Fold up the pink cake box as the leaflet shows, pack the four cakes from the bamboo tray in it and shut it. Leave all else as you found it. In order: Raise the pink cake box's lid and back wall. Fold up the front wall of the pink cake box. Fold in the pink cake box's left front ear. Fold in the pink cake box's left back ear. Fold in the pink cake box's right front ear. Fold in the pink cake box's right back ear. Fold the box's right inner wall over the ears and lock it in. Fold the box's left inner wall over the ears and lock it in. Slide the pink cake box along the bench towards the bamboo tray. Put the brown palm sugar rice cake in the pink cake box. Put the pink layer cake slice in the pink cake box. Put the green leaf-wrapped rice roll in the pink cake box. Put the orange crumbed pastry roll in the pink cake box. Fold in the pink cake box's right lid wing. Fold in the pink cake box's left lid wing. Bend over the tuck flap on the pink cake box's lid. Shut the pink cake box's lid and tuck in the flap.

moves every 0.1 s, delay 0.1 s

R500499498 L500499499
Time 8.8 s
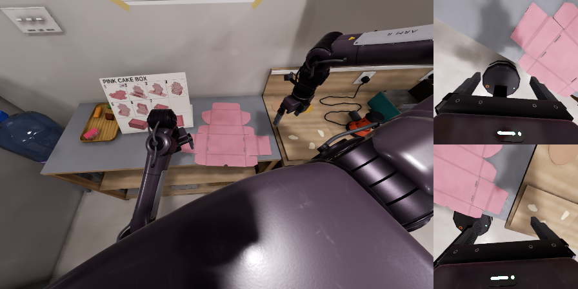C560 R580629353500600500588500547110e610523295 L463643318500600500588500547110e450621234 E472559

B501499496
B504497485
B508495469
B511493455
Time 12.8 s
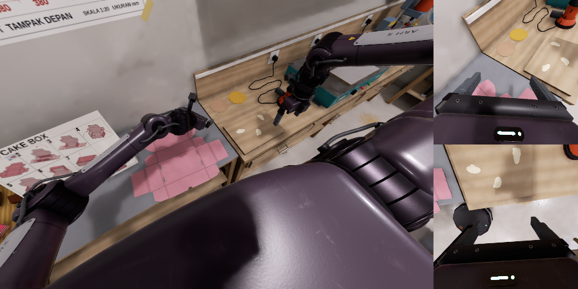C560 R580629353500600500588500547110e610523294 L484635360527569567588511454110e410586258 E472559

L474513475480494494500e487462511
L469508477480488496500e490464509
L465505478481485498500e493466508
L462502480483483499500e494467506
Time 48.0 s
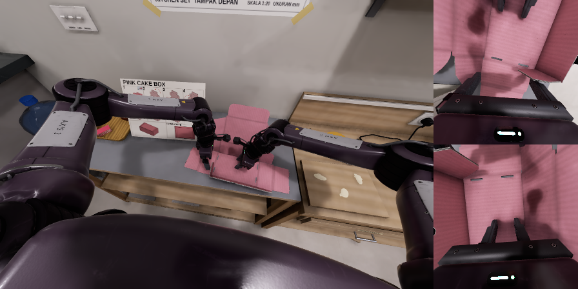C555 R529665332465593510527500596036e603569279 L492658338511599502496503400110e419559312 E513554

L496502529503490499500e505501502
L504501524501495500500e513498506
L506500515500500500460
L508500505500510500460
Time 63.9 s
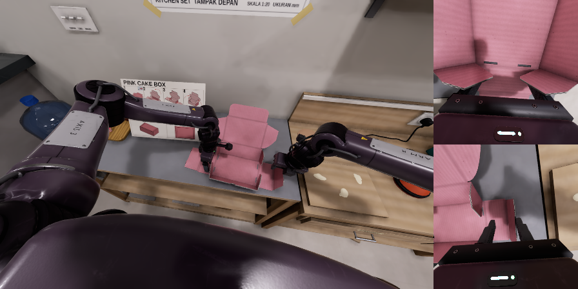C555 R571649318499597525596508473046e625560255 L495666336500600500474500404100e433561318 E513554

R520500494503500507500
R529510492503500509500
R528525492503500510500
R521534492502499511500
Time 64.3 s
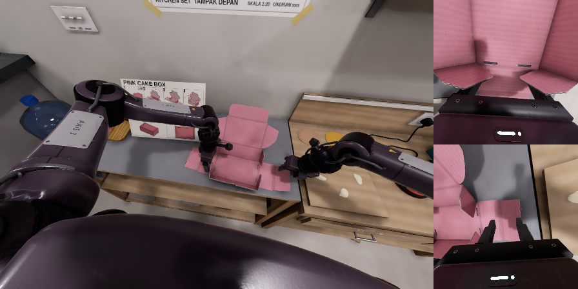C555 R581653315486595529594522473046e631561239 L495666336500600500474500404100e433561318 E513554

R503520489496497514500
R486501487489495516500
R478494488483493514500e494500525
R479496490480491511460e489501539
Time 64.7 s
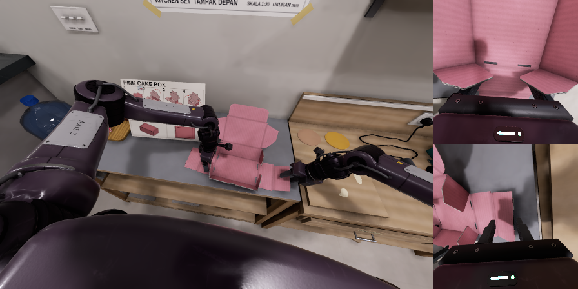C555 R580658311466593517589537475046e632562236 L495666337500600500474500404100e433561318 E513554

R481498492480491507460e485502544
R484499492482493502460
R490500495489496500500
R496500498496498500461
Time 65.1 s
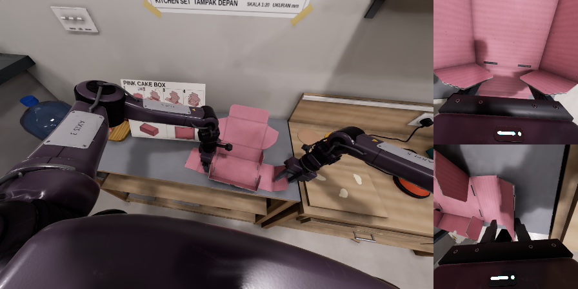C555 R573657307459590488589538475032e627563251 L495666336500600500473500404100e433561317 E513554

hold
hold
hold
hold
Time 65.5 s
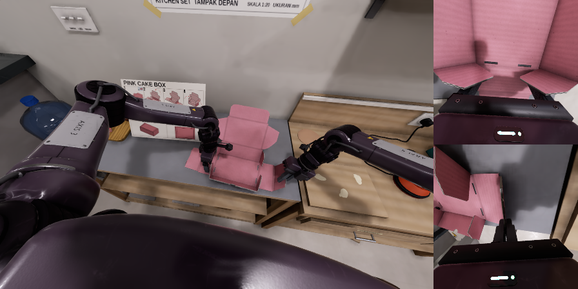C555 R572657307458590487589538476003e626563253 L495666336500600500473500404100e433561317 E513554

hold
hold
R501495499499500496500
R500489499498500494500
R496484500497500491500
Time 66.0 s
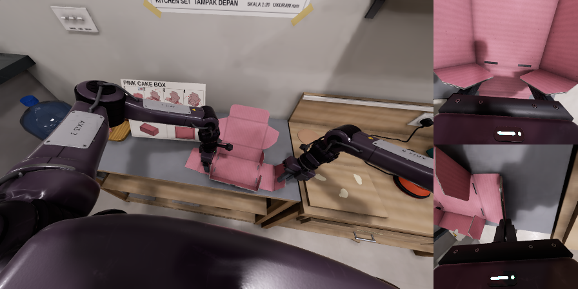C555 R572656307459590486590536475002e625562254 L495666336500600500473500404100e433561317 E513554

R493480501497499488500
R486476503496499486500e485481529
R480476505496499484500e477471538
R474478506496499483500e467469542
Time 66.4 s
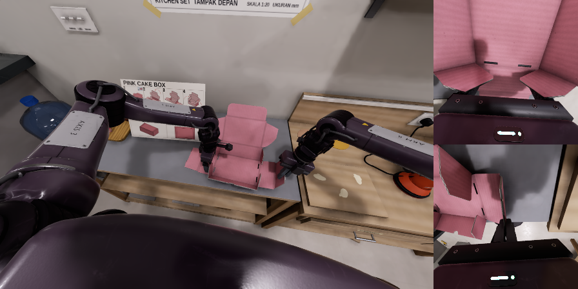C555 R569648308474595482594520473002e622557261 L495666336500600500473500404100e433561317 E513554

R470481507496499483500e457469544
R469486508495499482500e446472545
R470490508495499482500e437475542
R475495506496499485500e441481531
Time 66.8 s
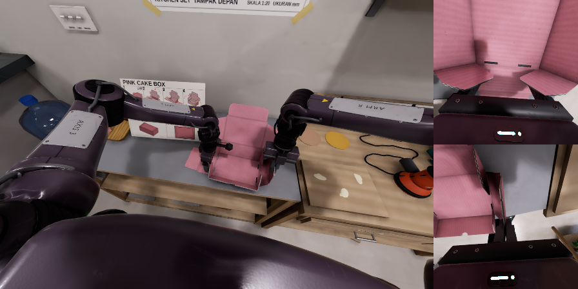C555 R556639311504596473596488473002e596541284 L495666336500600500473500404100e433561317 E513554

R481498504497499489500e452487520
R489500502499499494500
R499500500501499500500 L498503498500499501510
R516503495504499511500e534495484 L498485498
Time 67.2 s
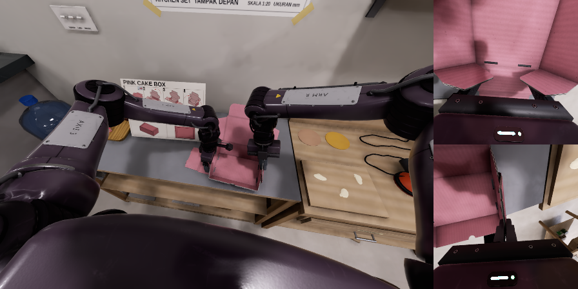C555 R551638313518593469593473474002e584538289 L496666336500600500473500404100e434561317 E513554

R531506490506499520500e564496466 L498463498
R534510487507500524500e571508456 L502449498
R530512489507501523500e560518455 L505450497e499470500
R518508494505501514500 L513467498e514471502
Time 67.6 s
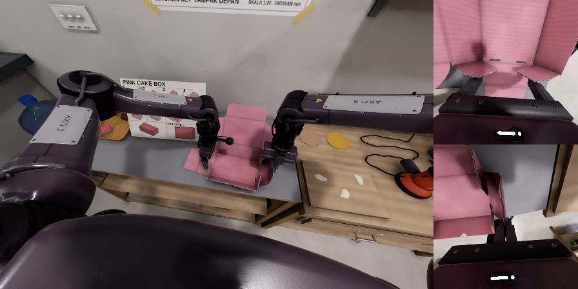C555 R562642309490597477596504474002e613540270 L495650335500600500474500404110e430550316 E513554

L520485500498500500500e525481504
L513498501494499501500e524495504
R497500501500500499540 L503505501491500502500e519505504
R498500499500500500540 L499506499491500502500
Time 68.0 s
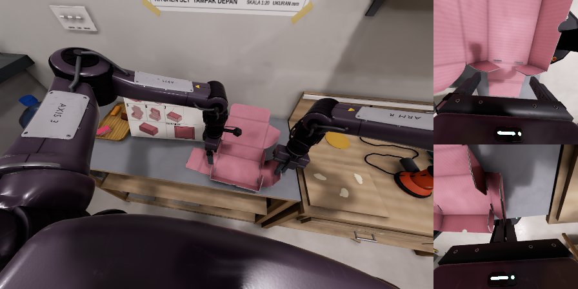C555 R565642309482596480596512473002e615541268 L501643336499600496474496403110e437544318 E513554

R500499498500500500540 L499504497493500502500
R503499497501500503540 L498502495
R506497497503500505536e512508487 L497501493498500501500e503497500
R509487500509501501500e518506478 L497502492e505495499
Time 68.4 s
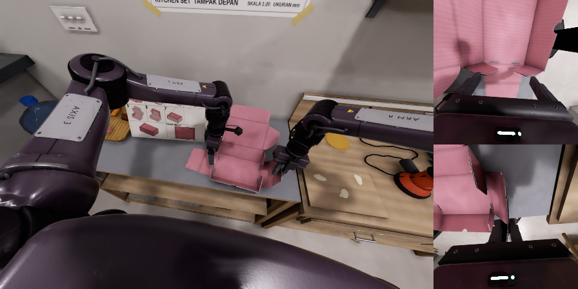C555 R565644308480596480595514474024e616541267 L501646335496599486474486404110e441547318 E513554

R514478504516503497500 L497502492e502497500
R522481507523505497500 L498504494503500499500e497500500
R528492509529506498500 L498507497507500498500e494500499
R531504512532507502500 L498509498510500498500
